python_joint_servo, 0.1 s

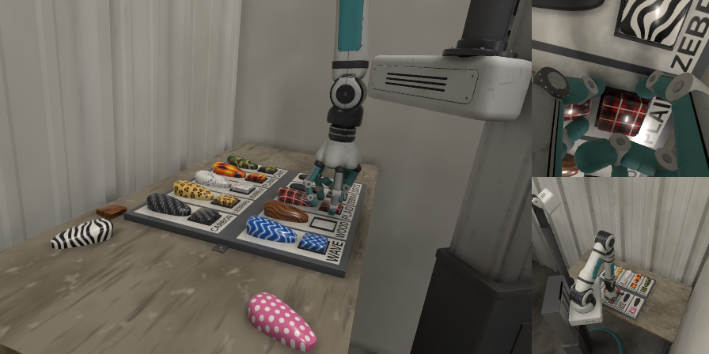R joints -51 45 141 -1 -6 -143, 233 214 36, 0 0 -100, -97 -26 0, 51, tips 0 -37 146, 34 -10 148, -12 -17 93, -26 34 151, -40 -13 147. Torso joints 866. Base. Camera -470 600 330, 91 -28 -31, -26 -96 9
arm.servo_j([-0.887, 0.788, 2.460, -0.016, -0.106, -2.504])
arm.gripper.move(0.051)
arm.move_thumb(0.000, -0.037, 0.146)
arm.move_index(0.034, -0.010, 0.148)
arm.move_middle(-0.012, -0.017, 0.093)
arm.move_ring(-0.026, 0.034, 0.151)
arm.move_little(-0.040, -0.013, 0.147)
torso.move(0.866)
base.move(0.000, 0.000, 0.000)

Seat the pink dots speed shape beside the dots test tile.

arm.servo_j([-0.887, 0.775, 2.467, -0.016, -0.099, -2.504])
arm.move_thumb(0.000, -0.037, 0.147)
arm.move_middle(-0.012, -0.016, 0.094)
arm.move_ring(-0.025, 0.034, 0.150)
arm.move_little(-0.039, -0.013, 0.147)
